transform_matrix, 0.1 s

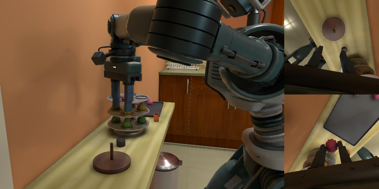R 506 -176 1026, -1 0 -100, -65 -76 0, 31. L 389 241 1030, 2 -1 -100, 83 -56 2, 46. Base. Camera 188 800 1188, 24 -95 -21, -97 -25 1
right matrix: 0.761 -0.649 -0.005 0.506 -0.649 -0.761 0.003 -0.176 -0.006 0.001 -1.000 1.026; gripper: 0.031
left matrix: 0.565 0.825 0.015 0.389 0.825 -0.565 -0.007 0.241 0.003 0.016 -1.000 1.030; gripper: 0.046
base: 0.000 0.000 0.000

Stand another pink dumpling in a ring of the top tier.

right matrix: 0.763 -0.646 -0.005 0.504 -0.646 -0.763 0.005 -0.125 -0.007 -0.001 -1.000 1.043; gripper: 0.030
left matrix: 0.565 0.825 0.015 0.389 0.825 -0.565 -0.008 0.241 0.002 0.017 -1.000 1.030
